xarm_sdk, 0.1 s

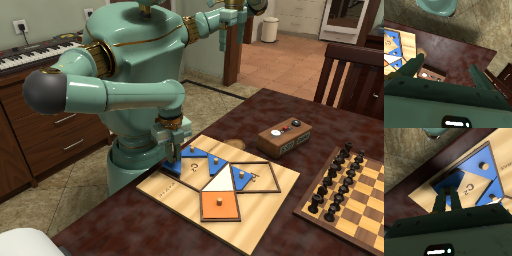R 411 -201 60, 1 0 -100, 35 94 0, 12. L 358 202 302, 0 0 -100, 0 100 0, 110. Base. Camera 869 -689 592, -52 66 -54, 79 61 -1
right.set_servo_cartesian([411.4, -201.3, 60.1, 179.9, 0.5, 159.2])
right.set_gripper_position(95)
left.set_servo_cartesian([357.8, 202.2, 302.5, -179.9, -0.1, -179.9])
left.set_gripper_position(850)
base.move(0.0, 0.0, 0.0)

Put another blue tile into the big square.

right.set_servo_cartesian([411.8, -201.3, 56.6, 179.9, 0.4, 159.2])
right.set_gripper_position(3)
left.set_servo_cartesian([357.9, 202.4, 302.3, -179.9, -0.1, -179.9])
base.move(0.1, 0.2, 0.0)
